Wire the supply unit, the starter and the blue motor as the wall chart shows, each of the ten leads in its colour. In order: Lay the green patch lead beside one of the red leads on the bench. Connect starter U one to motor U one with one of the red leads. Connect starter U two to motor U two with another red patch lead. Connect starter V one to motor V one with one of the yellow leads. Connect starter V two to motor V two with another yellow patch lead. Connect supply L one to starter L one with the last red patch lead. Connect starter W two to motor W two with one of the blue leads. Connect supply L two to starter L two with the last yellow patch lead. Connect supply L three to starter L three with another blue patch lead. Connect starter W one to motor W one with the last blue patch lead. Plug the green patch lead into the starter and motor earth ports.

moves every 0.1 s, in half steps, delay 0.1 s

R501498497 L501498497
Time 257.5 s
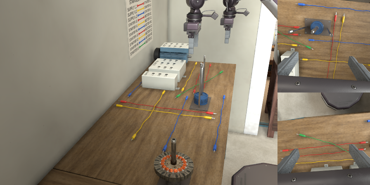C525 R623605631500600500466500406110e692517658 L560593554500600500466500406110e597514488

R502498499
R503498501
R502496504501498502500 L504500498
R502494508499498503500
R504494513497498504500e514502502
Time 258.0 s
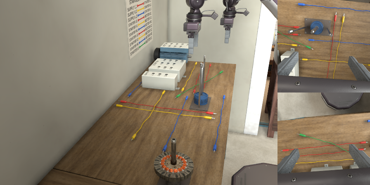C525 R623604632500600500467500406110e692518659 L560593554500600500466500406110e597514488

R506494517498498505500e518502500
R505492520499496507500e521506501
R504492522499494507500e524510504
R505492524497492508500e526512503
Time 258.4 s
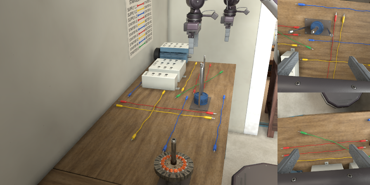C525 R623603635497600498468497405110e697519659 L560593554500600500466500406110e597514488

R507494523497492508500e529512504
R508494525495492509500e531516505
R508494525496490511500e532522507
R507496523496486511500e533524508
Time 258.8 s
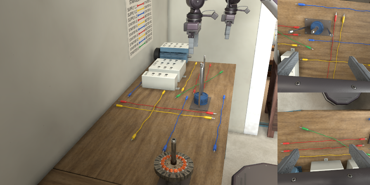C525 R624602641491599496474493404110e705523661 L560593554500600500466500406110e597514488

R508500521495484512500e533528508
R507502519494482514500e533534508
R505504515494480516500e530538507
R503506510494478516500e525542510
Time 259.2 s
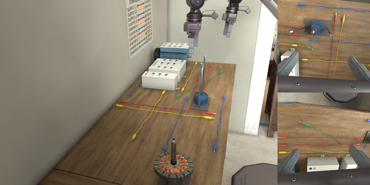C525 R626602647481598489488486402110e714530663 L560593554500600500466500406110e597514488

R499508503494476516500e520548513
R495510498495472518500e515550513
R491514491495468518500e507552514
R488514484496464520500e503556516
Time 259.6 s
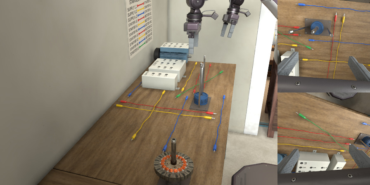C525 R625604649472594480509481402110e720541665 L560593554500600500466500406110e597514488

R484516477497462521500e499558516
R479514470497460521500e486558518
R475514463500456522500e478558519
R473514458502454523500e471554519
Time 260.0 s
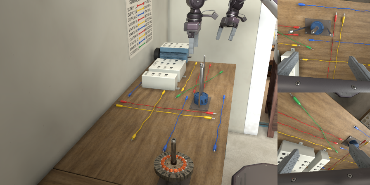C525 R621608645465588468539482410110e720552668 L560593554500600500466500406110e597514488

R469510451505450524500e460548519
R468508449507450523500
R469508446510448524500e450536516
R471506445511446523500e445530516
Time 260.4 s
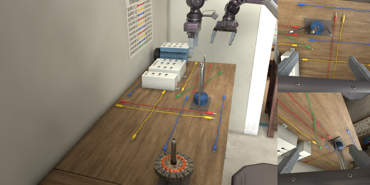C525 R614611635464583457572495431110e713563672 L560593554500600500466500406110e597514488

R473504444514446524500e442516513 Le497502504
R474504446516446523500e441506511
R478504451518444523500e439498508
R482504455522444523500e441488507
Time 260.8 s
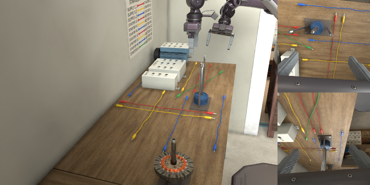C525 R607612623469582451593515466110e701566675 L560593554500600500466500406110e597514488

R485504461524448522500e444480503
R486504467525448519500e441472498
R489506474526450516500e445466498
R492506484528452515500e451468495
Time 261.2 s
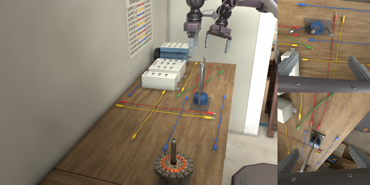C525 R604613616475585453595531505110e689562675 L560593554500600500466500406110e597513488

R494506492528454515500e458462492
R495506498529456513500e462454490
R495502507529458510500e465448488
R495502513529462508500e468452485
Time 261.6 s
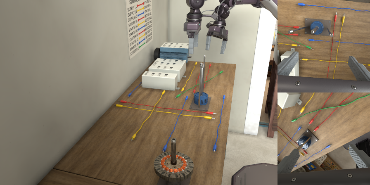C525 R601615613481592465579536549110e680553674 L560593554500600500466500406110e597514488

R496500520528466506500e474454484
R498498523527468505500e479454484
R498496528527470505500e486454485
R499496530524474504500e487458482
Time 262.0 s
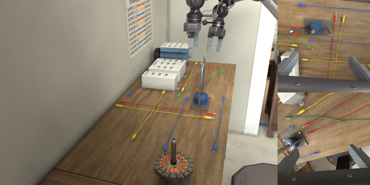C525 R600616618484597480560526576110e675543670 L560593554500600500466500406110e597514488

R499492530523478502500e489462483
R499490530521480503500e491464482
R501492529519482502500e495468485
R502492526516486501500e495472485
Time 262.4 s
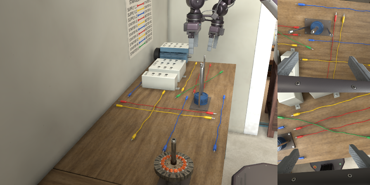C525 R599615625484598494545513589110e674535667 L560593554500600500466500406110e597514488

R502492523515488499500e495474485
R503492519513490498500e494480487
R502492513509494500500e496486491
R502494508505496502500e499490494
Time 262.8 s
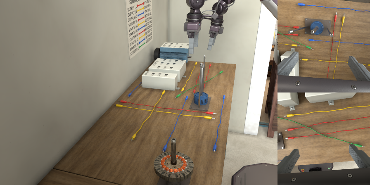C525 R599613630484599503536503593110e674529664 L560593554500600500466500406110e597514488

R502496504503498501500e496496495
hold
hold
hold
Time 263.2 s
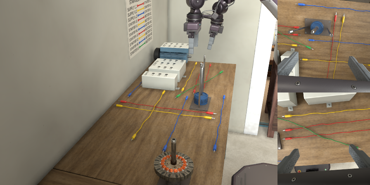C525 R599613632484598506534500594110e674528664 L560593554500600500466500406110e597514488

hold
hold
R505498496
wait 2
R502498499500500500460 L501498497500502500460
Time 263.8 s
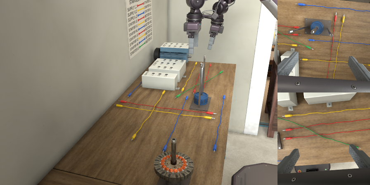C525 R600612632483598506534500594110e674528664 L560593554500600500466500406110e597514488

R502498499500500500460 L501498497500508500460
R501498497500500500460 L503498496500520500460
L502500495499538498500
L501498493498554496500
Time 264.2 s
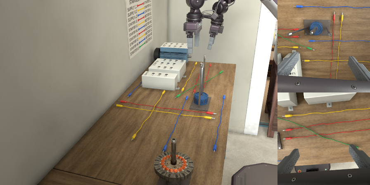C525 R600612632484598505534500594108e674528664 L560593554500600500456500410109e598513488

R502498499502500499460 L503498492498566496460e512484516
R502498499500500500460 L503498492498572496460
R504498498500500500460 L504496489496574497460
R504498498500500500460 L504498489496574497464
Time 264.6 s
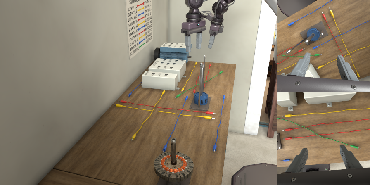C525 R600612632484599506534500594065e674528664 L560593552503600497418501443051e600510490

R501498497500500500461 L504498489496574497500e520482519
L505498487495574498500e515488517
L505496487496572500500e508494507
L505498487496574500500e506494504
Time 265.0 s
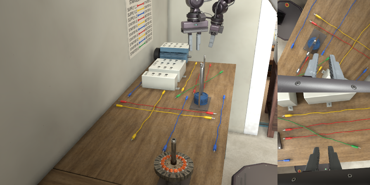C525 R600612632484599506534500594019e674528663 L561592550501600492400501496023e604507493

L504498485496574500500e504496498
L503498483496574502500e506496495
L503498483496574502500e505498487
L505496482495574503500e503498483
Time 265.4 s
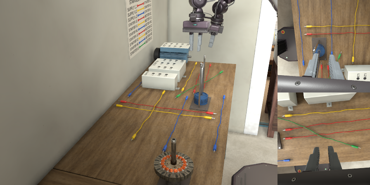C525 R600612632484599506534500594019e674528663 L561592547496599490414501550023e606506491

L504496480497574504500e498504474
L502498481497574504500e501504470
L499498480497574504500e502504468
L499496480497574504500e498508463
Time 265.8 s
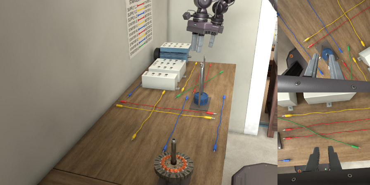C525 R600612632484599506534500594019e674528663 L561592544489599492448501585023e607506485

L499498480498574505500e491518453
L499498480500574504500e494520452
L497498479500572504500e496522451
L497496481500572504500e496524451
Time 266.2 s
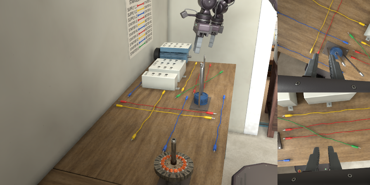C525 R600612632484599506534500594019e674528663 L561591540482598500508502600023e607508475

L498498483500564504500e494524456
L497498486502552504500e491528464
L498498492501536502500e491522478
L500500496501522502500
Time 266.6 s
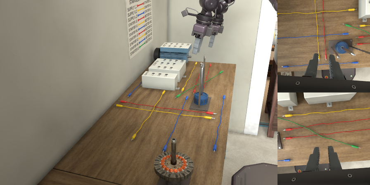C525 R600612631484599506534500594019e674528663 L560591537481598508547502588023e606514464

hold
L504498498500502500500
hold
hold
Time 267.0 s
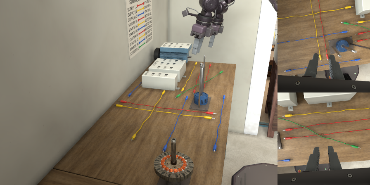C525 R599612631484599506534500594019e674528663 L560591536481598510556502583023e606515462

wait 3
L503498496
hold
L504498498
hold
hold
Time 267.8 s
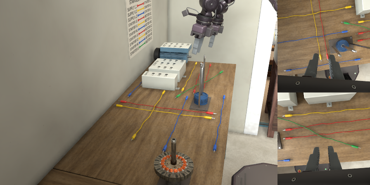C525 R600612631484599506534500594019e674528663 L560591536481598510556502583023e606515462

B500497500
B501489500
B501477500
B502466499
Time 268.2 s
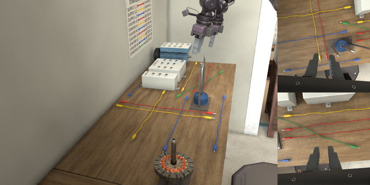C525 R600612632484599506534500594019e674528665 L560591537482598510556502583023e606515464

B502456499
B502448499
B503444499
B503442499
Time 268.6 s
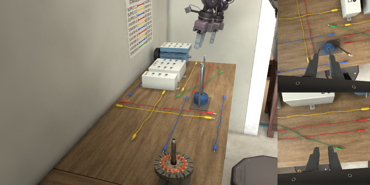C525 R607612654484599506534500594019e680528683 L567591559482598510556502583023e612515482

B503443499
B503446499
B502452499
B502459499
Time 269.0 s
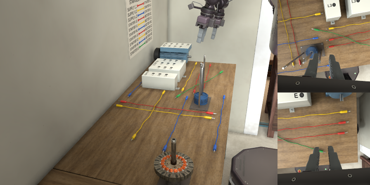C525 R614612678484599506535500594019e688528707 L574591583481598510556502583023e619515505

B501469499
B501481500
B500493500
hold
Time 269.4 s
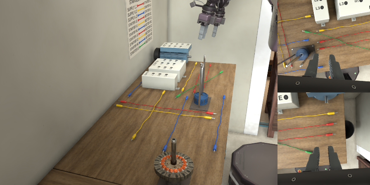C525 R618612690484599505535501594019e692528720 L578591595481598510556503583023e623516519

hold
hold
hold
hold
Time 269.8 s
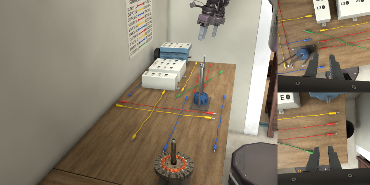C525 R618612688484599506535500594019e692528720 L577591593482598510556502583023e623515519

hold
hold
hold
R504502494499496498500 L497504495499506498500
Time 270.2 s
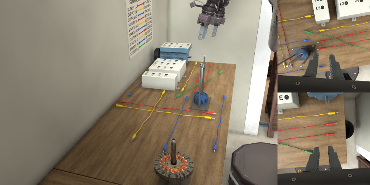C525 R618612689484599506535500594019e692528720 L577591594482598510556502582023e623515519

R505506491497490495500 L495512494497516495500
R508514485497480488500 L488526493493528490500
R509520478497472484500 L480536490488540488500
R511524472497466481500 L473544486485548487500
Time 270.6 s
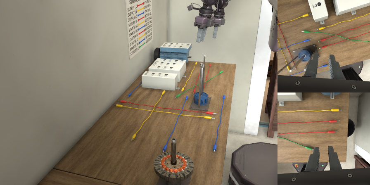C525 R619615687490599502524500597019e690528720 L575595593488599508569502573023e621516521

R513526471497464479500 L472548485484552486500
R513528471498464479500 L472550485480554487500e465510561
R513528471501464479500 L473550486480554490500e466512568
R512528470503462479500 L473550486479554493500
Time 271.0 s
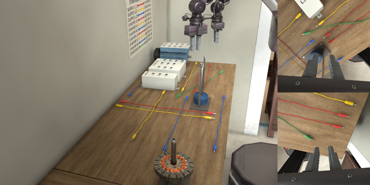C525 R621621681505600500497500600019e681527716 L568606590500600497592502540023e615517532

R512530470503462479500 L473552486478554495500
R512530470503464479500 L471552487479554497500e472526565
R512532470506464479500e434498443 L471554487478554500500e473532558
R512534470508462480500 L472556489479554502500e475534553
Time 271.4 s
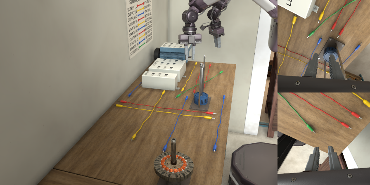C525 R623628674521598506469500595019e668526707 L562618587499598480600501499023e609520546

R512534470509462482500 L472558489478554504500e476536547
R512538470511464481500 L472560489478554506500e476540538
R510542471512464483500 L475562490479554508500e473550522
R509546469513464485500 L473568491479554512500e473556513
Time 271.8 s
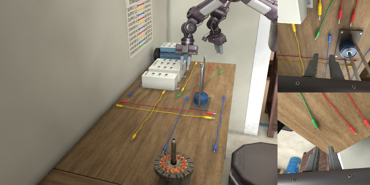C525 R625635668530593519446500584019e654527692 L556629585487594468593500464023e605527555

R507550470514464484500 L475572490482552513500e475556508
R507554474514470487500 L480570492486544512500e476558505
R508552480510476493500 L484566494489532510500e479558502
R506542490505486496500 L493550499495520507500e484548499
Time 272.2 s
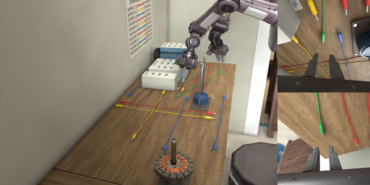C525 R626648661534586539425500566019e642535675 L549647583465587464571499429023e599539556

R504528498502494499500 L499528503e490532498
R504514500 L503512501499502503500e496518500
hold
hold
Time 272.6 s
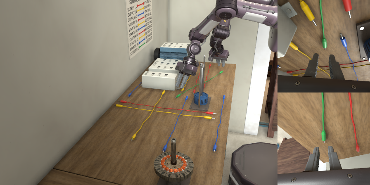C525 R627653661533585542422500562019e639540670 L548653583460585465566500425023e597546556

L503496501
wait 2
R502498504
R503498505 L502496504
hold
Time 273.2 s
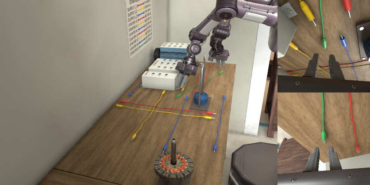C525 R626653661533585541422500562019e639540670 L548653583461585465566500425023e597546556

hold
hold
R503508501 L502506499500502500500
R504516503500502500500 L501516497e494524496
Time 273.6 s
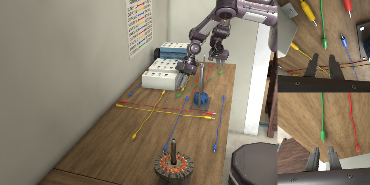C525 R627653661533585541422500562019e639539671 L548653583461585465566500425023e597546556

R504524505 L501524497500504500500e491536487
R506532504500502500500 L498530496500504500500e491542487
R505534502500504500500 L498534496500504500500e493542490
R504534503 L500532496500504500500
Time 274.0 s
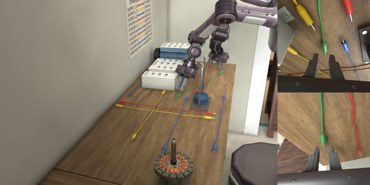C525 R627658662533585541423500563019e638543670 L548658583460585466564500423023e595552553

R504528503 L502526499
R505524502 L503522501501502502500
R504516500 L503516501
R503508501 L502508499
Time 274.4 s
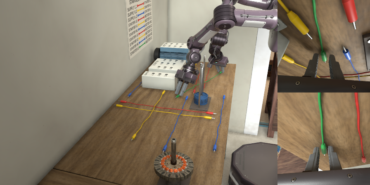C525 R627665662534585541424500565019e636549670 L547665582459585467563500422023e595557553

R500504500
hold
hold
R501502502498500501481 L500502500500500500477
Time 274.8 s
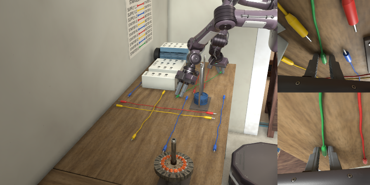C525 R627666662534585541424500564019e636549669 L547666582459585467563500422023e595557553

L500500500
hold
hold
hold
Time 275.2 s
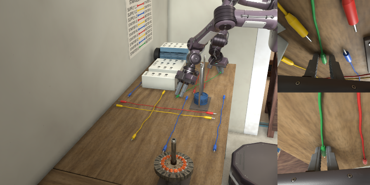C525 R627666662534585540424500564011e636549670 L547666582459585467563500422019e595557553

hold
hold
hold
hold
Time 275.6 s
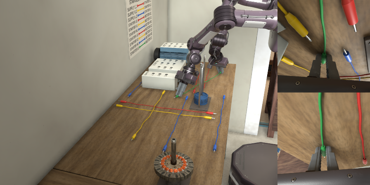C525 R627666662534585540424500564011e636549670 L547666582459585467563500422011e595557553

R503486501 L503486501
R504468503 L508466503502498499500
R511444508495504504500 L522436509505492496500
R520430513490506507500 L545418518510482493500
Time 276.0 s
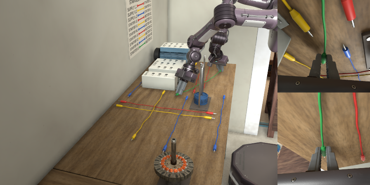C525 R627661662534585540424500565011e637547671 L548661582460586468563500423011e595555552

R528442524485508510500 L573422531518470491500
R534464532482508513500 L596440542523460489500e508466485
R533482540482508513500e559486602 L611460544523456489500e512452505
R528490549487504509500e556500591 L618476536516458492500e515448522
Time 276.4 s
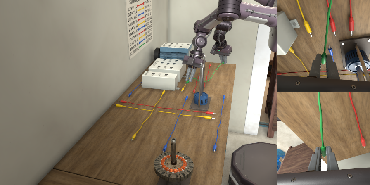C525 R633650668528592528427501569011e647535687 L565646589473592473580506441011e597546547

R522494563500494500500 L624494517499464498500e513458554
R511496573513484491500 L625512497483472502500e517464594
R502508572523480484500 L615536479470480502500e521484625
R496528564525478483500 L593556472465486501500e522518632
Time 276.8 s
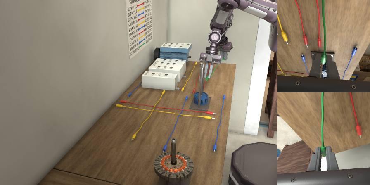C525 R637650682528591532423501564011e654534699 L591646592481591463592504461011e600536558

R497554539517486489500 L555572480477492502500e509548596
R500568513507494496500 L519576493e498556550
R502556499503498501500e478554495 L505560497
R500534496e489540505 L504534498
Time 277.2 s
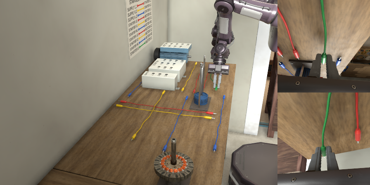C525 R636662690531585543418501557011e646542691 L601662589482585450594500466011e603544579

R501514497 L504514500
R504504498 L502504499
hold
hold
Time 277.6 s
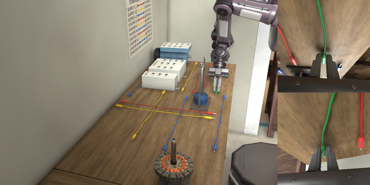C525 R636665689530585544418500557011e644547692 L601665589482585450594500466011e602547580

hold
hold
R501498497 L501498497
hold
R501498497 L501500497
L501500497
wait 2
R502500499500500500510 L502500499500500500510
